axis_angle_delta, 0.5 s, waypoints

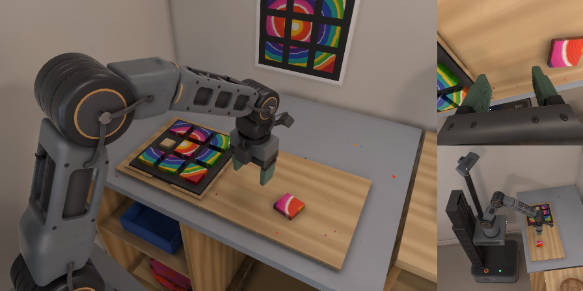R 496 -76 78, 0 1 -100, -4 -100 -1, 66. Base. Camera 23 -393 636, 57 51 -65, 63 -77 -5

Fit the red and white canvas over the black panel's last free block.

position: 0.1 -10.0 -1.5; rotation: -0.10 0.05 -0.99 5.4
base: 0.0 0.0 0.0
